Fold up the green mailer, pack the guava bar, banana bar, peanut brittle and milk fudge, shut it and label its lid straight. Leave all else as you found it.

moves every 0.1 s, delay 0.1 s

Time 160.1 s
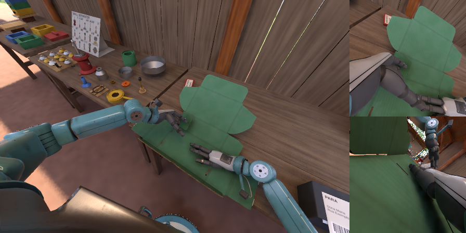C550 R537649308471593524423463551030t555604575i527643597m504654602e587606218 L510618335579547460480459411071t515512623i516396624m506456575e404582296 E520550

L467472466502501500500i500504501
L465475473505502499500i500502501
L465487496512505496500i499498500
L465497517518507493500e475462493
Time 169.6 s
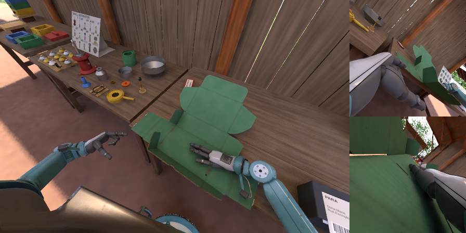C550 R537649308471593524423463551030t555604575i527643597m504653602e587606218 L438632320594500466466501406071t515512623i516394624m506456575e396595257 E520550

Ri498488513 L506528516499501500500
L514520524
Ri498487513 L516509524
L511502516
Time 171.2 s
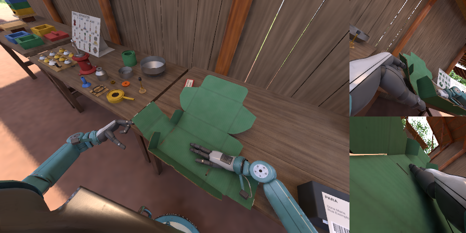C550 R537649308471593524423463551030t555604575i527644596m504654602e587606218 L454620327595507468468528410071t515512623i515396624m506456575e401599256 E520550

Li501497499
Ri499488511 Li501496499
hold
Rm501480517
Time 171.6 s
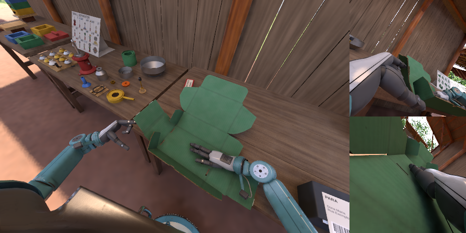C550 R537649308471593524423463551030t555604575i527643596m504654602e587606218 L456619326595507470469534411071t515512623i515395624m506456575e402600254 E520550

hold
Ri498488512
hold
Li500501500
Ri498487513
Rm501480517
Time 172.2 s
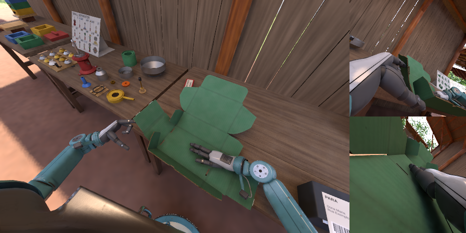C550 R537649308471593524423463551030t555604575i527643597m505653602e587606218 L456619326595507470469534411072t515512623i515393623m506456575e402600254 E520550

L507500507497505502500i501501501
L519497518492513505500i501502501
L527496526489518508500
L528497528489518509500
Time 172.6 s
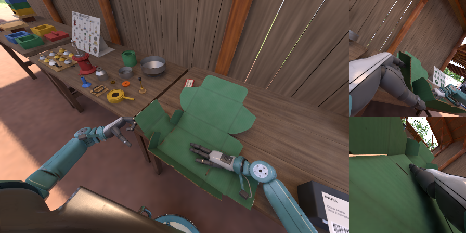C550 R537649308471593524423463551030t555604575i527643597m504653602e587606218 L461618330590509458457526413071t515512623i515394624m506456575e402599261 E520550

Ri498487512m501481517 L528498526491513507500i500501500
L529500524494506505500
L530503523495502504500i500502501
L530504522496500504500i501502501
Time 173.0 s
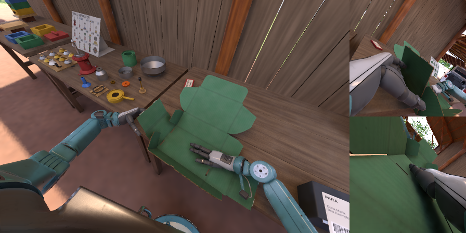C550 R537649308471593524423462551030t555604575i527643597m504653602e587606218 L473617340582510443442511419070t515512623i515396624m506456575e409597280 E520550

L529504523495498506500i501501500
L529505522494497509500i501499499e512494517
Ri498488511 L529505523493496511500i500498499e509493516
L528506523493495511500i500499500e510493515
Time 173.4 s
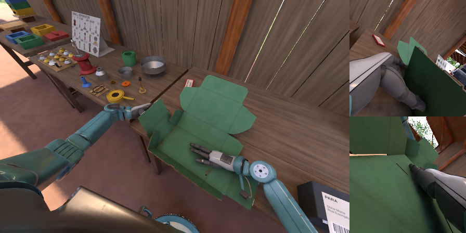C550 R537649308471593524423462551030t555604575i527643597m504653602e587606218 L485620349582514444443499418071t515513623i516397624m506456575e416595289 E520550

L526508519493496512500
L522511511494500513500i499500501
L519513506494503514500i500498500
L518514504495504514500t502498501i500499500
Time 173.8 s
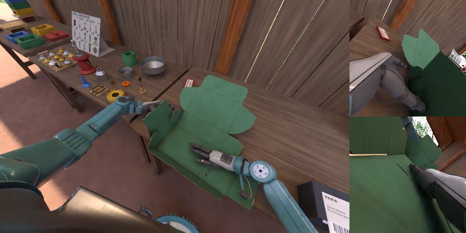C550 R537649308471593524423463551030t555604575i527643597m504653602e587606218 L495623356579522444447481418072t514513622i515395624m506456575e421592296 E520550

Ri499488511 L516512503496507511500t502497501
L514508500498511506500
L513505498499513503500
L513504496499514501500
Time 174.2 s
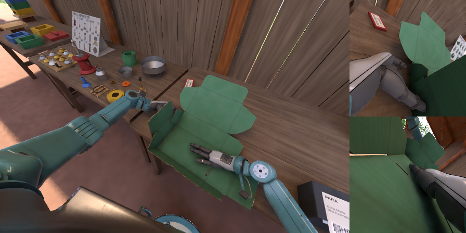C550 R537649308471593524423463551030t555604575i527643597m504653602e587606218 L500627356568529433440470426072t515513622i516395624m506456575e430587304 E520550

L508500494499511497500t502497501
Ri498488512 L499494490498504489500
Ri498488512 L491489488496499487500t502497501
R504516497 L488487487494500491500t502497500
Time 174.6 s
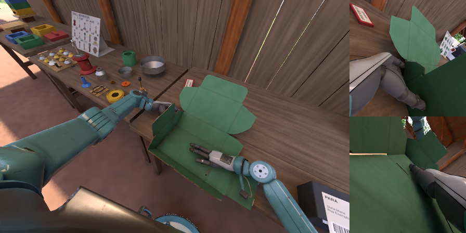C550 R537649308471593524423462551030t555604575i527643597m505654602e587606218 L502626352561524425430473434070t515511623i516395624m506456575e440583310 E520550

L489486488493502495500t501497500
L489487489492504498500t501496501
L488487489491506504500t502497501
L488486490490510510500t501498500
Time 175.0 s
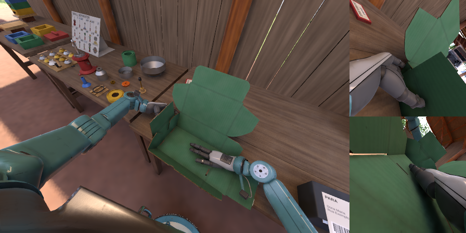C550 R537649308471593524423462551030t555604575i527644597m505654602e587606218 L497620347561511422426473439067t516508623i515394624m506456575e432587305 E520550

L491489493492509511500t501499500
L496495498496505506500
Rm500480517 L499500499
Lt500499500i499503501
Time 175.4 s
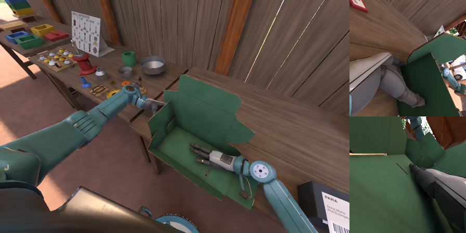C550 R537649308471593524423462551030t555604575i527644597m505654602e587606218 L493616344551509414424458450066t517506624i516392623m506456575e429584307 E520550

Lt500501500i499504501
Lt500499501i499505502
Lt500500501
Lt500499500i499505502
L500501500i499506502
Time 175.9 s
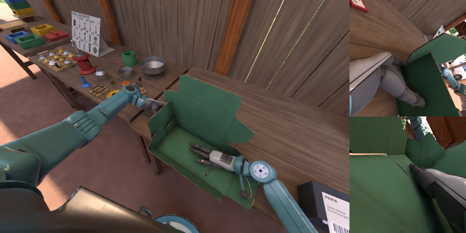C550 R537649308471593524422462551030t555604575i527643597m504653602e587606218 L493616344551509414424458451066t516506625i516392623m506456575e429584307 E520550

hold
Lt500499500i499507502
hold
hold
L500501499500499501500i500506502
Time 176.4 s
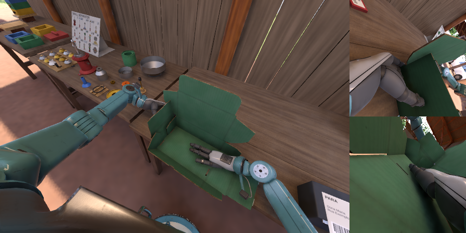C550 R537649308471593524422462551030t555604575i527643597m505653602e587606218 L493616344551509414424458450065t516506624i515394624m506456575e430584307 E520550

L502501496502493503500
Rm500481516 L504500492504486505500i500504501
L505499489505482507500e452510469
L505500489507482507500
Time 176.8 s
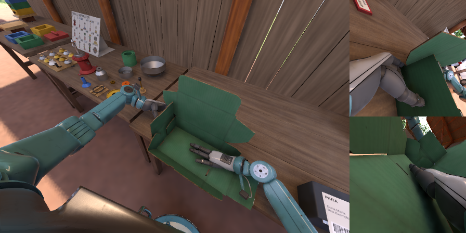C550 R537649308471593524422462550030t555604575i527643597m505653602e587606218 L494616343558514420431456442064t516506624i516397624m506456575e422587302 E520550

L505503490511487506500i499502500
L504508493515493505500i499501500
Ri496488511m498481517 L503512494517497502500i499500500
L502514495516500500500
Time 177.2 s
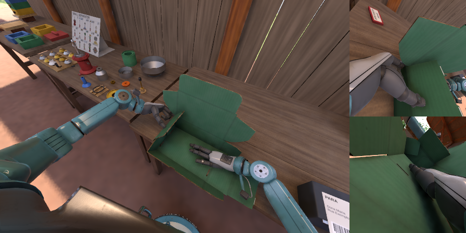C550 R537649308471593524422462550030t555604575i528643597m506653602e587606218 L496616340570530435447461425065t519507624i516398625m506456575e409588294 E520550

L501512496510500499500i499498499
hold
L501507498502500500500i499498499
Rm498481517 Lt488497501
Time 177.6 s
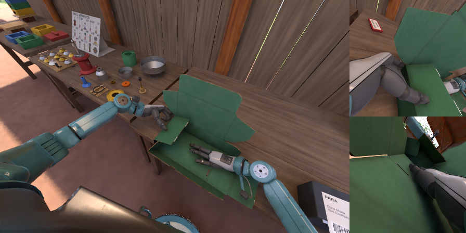C550 R537649308471593524422462550030t555604575i527643597m505653602e587606218 L496619340571538440447472420065t527507624i515397625m506456575e407589291 E520550

Lt486497501i499497499
Lt485497500
Lt484497500
Lt482497500i500499500
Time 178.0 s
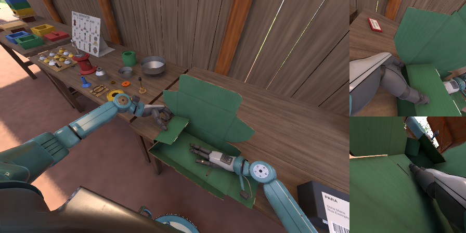C550 R537649308471593524422462550030t555604575i527643597m505654602e587606218 L496618340570538440447472420065t527506624i514395624m506456575e407589291 E520550

Lt482497500i501500500
Rm498480517 Lt481497499
Lt480497499
Lt477496499
Lt478496499
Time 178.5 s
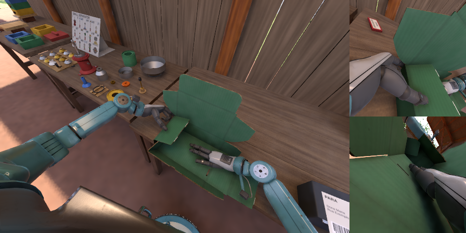C550 R537649308471593524422462550030t555604575i527643597m504653602e587606219 L497618340570537440447471420066t524507624i515394624m506456575e407589291 E520550

Lt476495499
R505512499 Lt475495498
R506501498 Lt474495498
R506489497494500493500i497488511m498481516e505497502 Lt473494498
R506479496495499495500 Lt473493498
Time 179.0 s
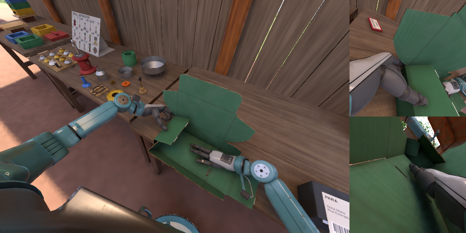C550 R537648308472593523422464550027t555604575i526641599m504651605e588606218 L497618340571537440447471420066t523507624i515394624m506456575e407589291 E520550

R504471494494497497500i499492507m500487510 Lt472492497
R501459486489492501500i502506495m501497503 Lt471492496
R497451478483488504500i503510492m502513490 Lt470493495
R493450472480487505500m501517485 Lt472495495
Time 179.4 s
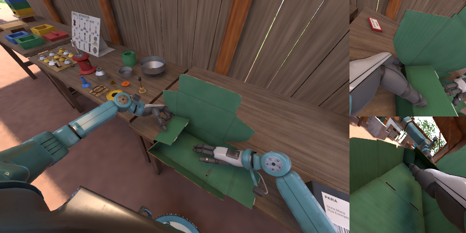C550 R538633302472595510417471547017t555604575i525634606m503636617e593603220 L497617340571537440447470420068t519509624i515394624m506456575e407588291 E520550

R486452469479490502500i501506493m501514487 Lt476495496
R476457467479495495500 Lt476494496
R466466467481499488500 Lt478494497
R460480471486503480500m500501499 Lt479494497
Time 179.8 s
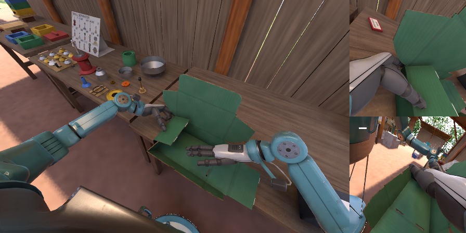C550 R531614287475595479411486544029t555604575i526642598m504653603e597598229 L497618340571537440448470420070t518510623i515394624m506456575e407588291 E520550

R459493476491506476500 Lt480494498
R463501480496508477500 Lt481494498
R472504485500507482500 Lt482495498
R485503492501504490500 Lt483495499
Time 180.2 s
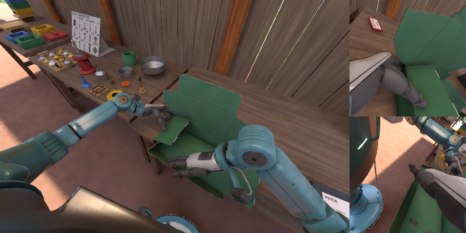C550 R518611277501595470416517551030t555604575i526643597m504653602e588596244 L497618340570537440447470420070t518510623i515394624m506456575e407588291 E520550

R494502497e496498506 Lt484495499
R499501500500500500500 Lt485496499
Lt487496499
Lt488496499
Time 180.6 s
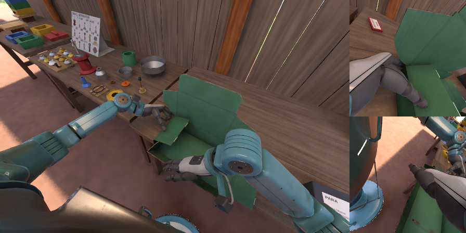C550 R514612275509595471419525554030t555604575i526643597m504653602e584596248 L496618340570538440447471420070t520510623i515394624m506456575e407588291 E520550

Lt489496499
Lt490497500
Lt491497500
Lt491497500
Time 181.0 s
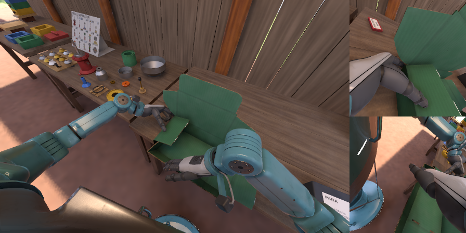C550 R514612275509595471419524554030t555604575i526643597m504653602e585596248 L496618340570538440447471420070t522510623i515394624m506456575e407588291 E520550

R500500500
hold
hold
hold
R500500500
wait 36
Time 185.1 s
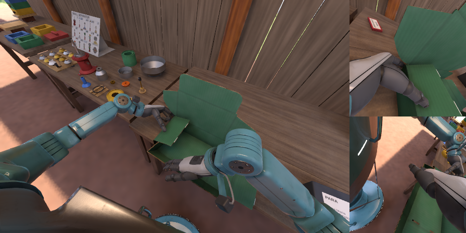C550 R514612275509595471419524554030t555604575i526643597m504653602e585596248 L496619339570538440447472420070t524511623i515394624m506456575e407589291 E520550

hold
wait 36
R501507502507497506500
R502515504514495513500
R503519504517493516500
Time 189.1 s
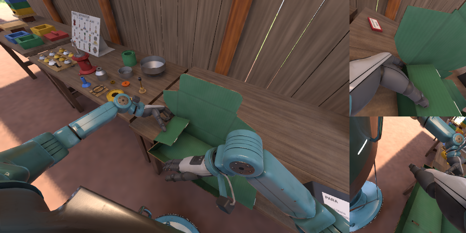C550 R514613276506596474418520553030t555604575i526643597m504653602e586596245 L496619339570538440447472420070t524511623i515394624m506456575e407589290 E520550

R502520505518493516500
R500520504518496516500
R497521502518500515500
R489520498518507511500
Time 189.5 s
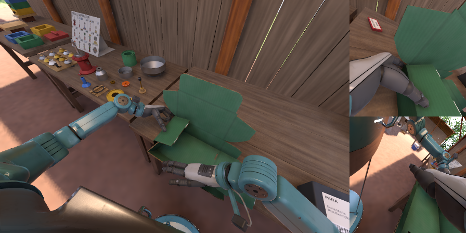C550 R514621278485599499413487547030t555604575i526643597m504653602e596600227 L496619339570538440447472420070t524511623i515394624m506456575e407589291 E520550

R482518494517514508500
R478519491514518507500
R479522490510520506500
R484527491502519504500
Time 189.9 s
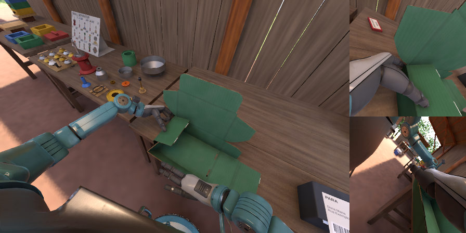C550 R507629277474593526425464555030t555604575i526643597m504653602e590605204 L496619339570538440447472420070t524511623i515394624m506456575e407589291 E520550

R489527494494517504500
R497515502492512505500
R503499511494508506500 L500506498
R508491515 L500508496503499500500t490497500
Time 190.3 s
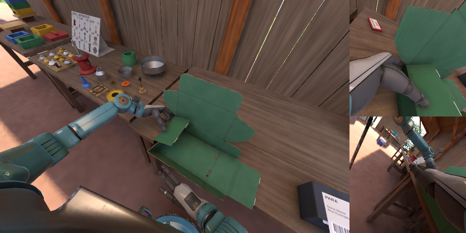C550 R502639275475592529441462571030t555604575i526643597m504653602e575608189 L496619339570538440447472420070t524511623i515394624m506456575e407589291 E520550

R509490515 L500510494504497499500
R510492516 L500511493505496499500
R510494516m498501498 L500512492505497499500
R507497510 L501510494504498499500
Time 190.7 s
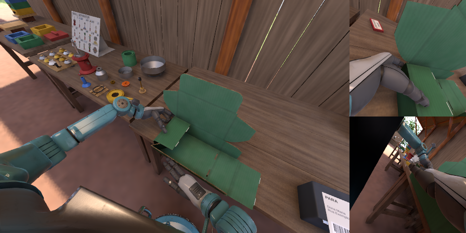C550 R505636280472592527445462575029t555604575i526643597m506652604e576609194 L496620338572539442449474418069t525510623i515394624m506456575e405589288 E520550

Rm497503496 Lt488497500
Rm496503497
hold
Rm495503497
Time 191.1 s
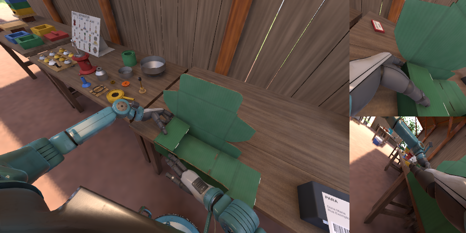C550 R507635284472592527445462574029t555604575i526643597m507652603e578609197 L496621338574539445451476417071t527511622i515394623m506456575e405590287 E520550

Rm495503496
R500500501499501501500m495503496 Li500502500
hold
Li500502501
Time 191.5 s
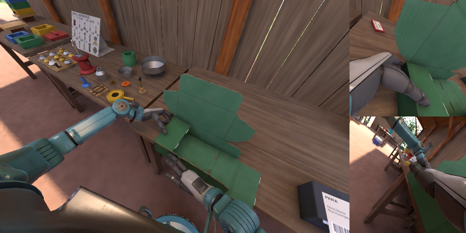C550 R507635284472592527445462574029t555604575i526643597m505653602e578609197 L496621338574539445451476417071t527511622i515394623m506456575e405590287 E520550

Rm495503497
R501500501500501500500
Li500503500
R498497496m494501498
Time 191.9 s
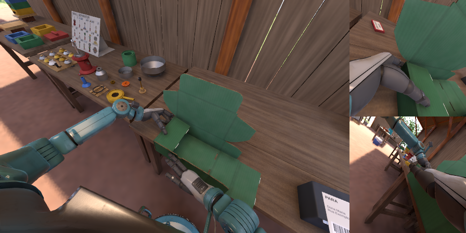C550 R507635284472592527445462575030t555604575i526643597m505654602e578609197 L496621338574539445451476416071t527511622i515393623m506456575e405590287 E520550

R494493490500500501500m494500499 Li500503500
R497488495501494502500m496501498 Li500504501
R505484507503486503500m502500500 Li500506502
R512482519504487503500m504499501 Li500508503
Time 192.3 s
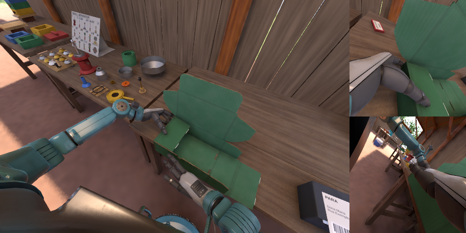C550 R506632281470592526443461572030t555604575i526643597m500654601e579609197 L496621338574539445450476417069t527511622i515396623m506456575e405590287 E520550

R514483525502492502500 Li500509503
R515484530498499502500m502499501 Li500509503
R518486537495504501500e504496530 Li500508502
R522486546492506501500e502494538 Li500506501
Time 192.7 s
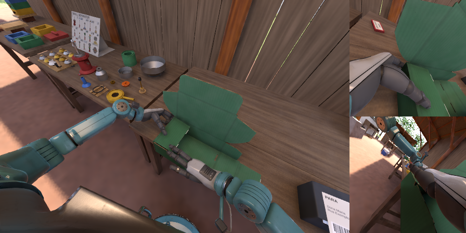C550 R511624291465590525436457564029t555604575i526643597m504653602e591605212 L496621338574539445451476416071t527514621i516400625m506456575e405590287 E520550

R526485552490505501500e504489546 Li500505500
R519498538491503500500 Li500504501
R508517516494501497500 L499506498502500499500i500506501
R499528502493500493500 L501506499500499494500
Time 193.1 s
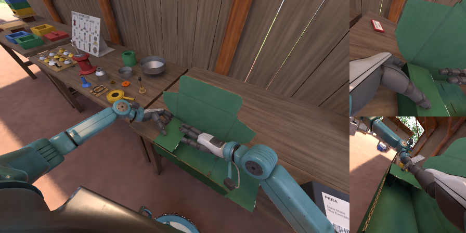C550 R520620309465592516441465573029t555604575i526643597m504653602e592601228 L497621337574539445451476417071t527515621i516401625m506456575e405590286 E520550

R497529502491500490500 L503505501498498487500
R491527506489500488500 L505504502496498482500i500506502
R486529508487500487500i500499501 L505504503495497481500
R484530508487500488500i500498503m499491512 L504504504497498486500i500505501
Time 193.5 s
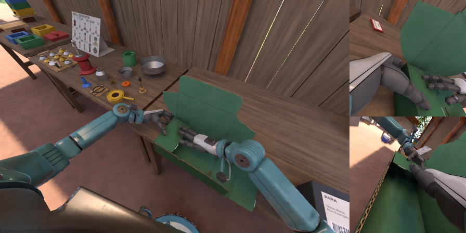C550 R520629311473596508439477575034t555604575i527645594m505660594e588602234 L497621338579528445449478417070t525515621i515404626m506456575e409595284 E520550

R486530506i499494509m498488518 Li500501499
R488528504i498491514m497485523 L502503500500500498500t491494501i500499499
R489527503i498489516m497480529 L502500500499499499500i500496499
R488525503i498488518m497478531 L502500500t491494501
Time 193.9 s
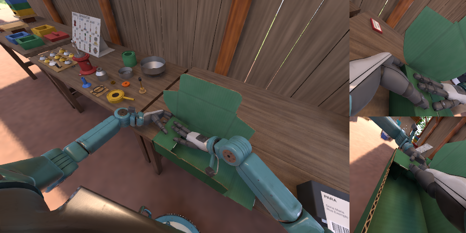C550 R515632316477597508439479576042t555604575i528654581m506667580e583603238 L498620339583513446448482416067t523513622i516406626m506457574e413598283 E520550

R487525503i498486520m498476532 L503501499500500499500t492494501
R487526504i499485521m498474532 Lt493495501i500501500
R488525503i499484522m499472534 L504502499
R491526501i499483522m500471534 Lt491496500
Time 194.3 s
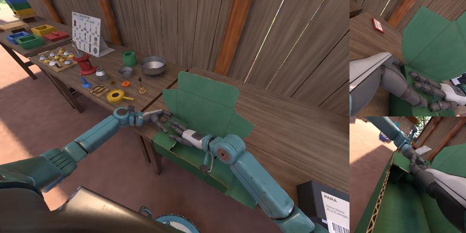C550 R510631319475596510440476576040t556604574i527653583m504666583e579603240 L498620340583512446449480416065t521510623i515402626m506456573e412598283 E520550

Ri499482522m500470533 Lt494496500i500501500m501501502
Ri499481522 Lt493496500i500502500
Ri499480522m501467533 L508501496t491497500i500502501m500501503
Ri499479522m501466533 Lt490498500i500502501
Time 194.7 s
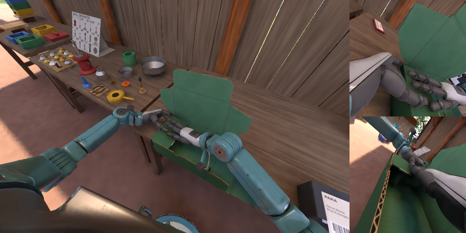C550 R508630320474596512440475576037t556604575i527649589m503662589e578603241 L497620340583512446449480416062t523508623i515404625m507456572e412597283 E520550

Ri499478522 Lm500501504
Rm502466532 L507504496502501500500t489498500
Ri500478520m502465531 L507508496503502501500
Ri500478520m502464531 L507512496504502502500t488497500m500500505
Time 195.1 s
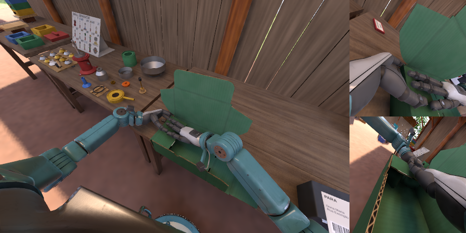C550 R508629321474596513441473576035t556604575i527647593m503660594e578603241 L497620340584512446449480416062t523508623i515404626m507457572e412597283 E520550

Ri499477520m502466529 L506516496504502502500t488497500m499500505
Ri499476520m502466529 L506520496504502503500
Ri499476520 L506521497504502503500t487497500i500501500m499499505
R500502503499500500500i499476519m503465528 L500502503499500500500t481497501m500498505
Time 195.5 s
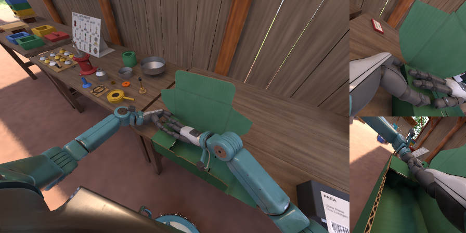C550 R508628322473595513441473576033t556604575i527645595m503658596e578603242 L498622341582517446449481416063t530510622i516405626m506458573e413597285 E520550

Lt482497502i500499500
Ri499480513m503471520 Lt481496501i500496499m500499501
Ri499488507m501476514 Li500491498m500500497
Ri499492505m501478513 Lt485494501i500491498
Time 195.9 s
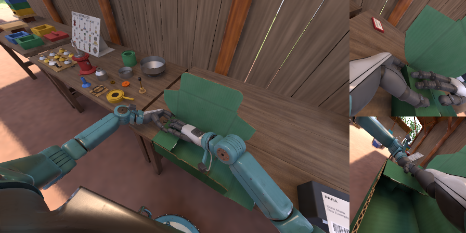C550 R508625322468593520444465575016t556604575i527627611m505641613e578603239 L498620340582517445449479417065t525511623i516404626m506456578e412596284 E520550

Ri499495503m502481511 L499506502502500499500t484495501
Ri499498502m502483510 Li500497499m500500499
Ri499500500m502485510 Lt484494501
Ri499502499m502487509 Lt483493501
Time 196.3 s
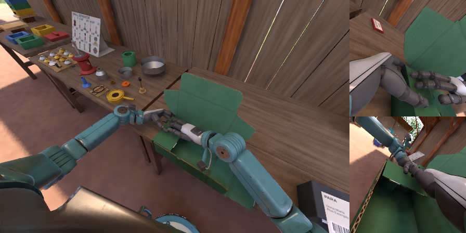C550 R508624323469593519443466575015t555604575i526626611m504641614e578603240 L498620340582517445449479417069t523510623i515395624m506457575e412597284 E520550

Ri499503498m502488508
Ri499503498m502490508 Lt484493500
Ri499504497m502491507 Lt484495499
Ri499504497m501492507
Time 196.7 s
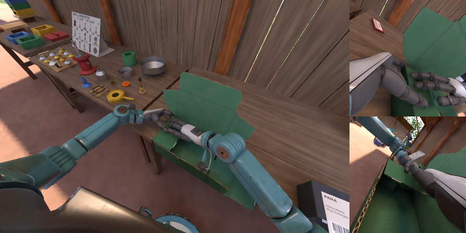C550 R508625322470594518443467575020t555604575i526632608m505645610e578603240 L498620340582517445448479417069t522511623i515397624m506456575e412596285 E520550

Ri499504496m501493506 L500508501t483493500
Ri500504496m501493506 Lt487493500
Ri500505495m501494506 Lt488494500
Ri501507493
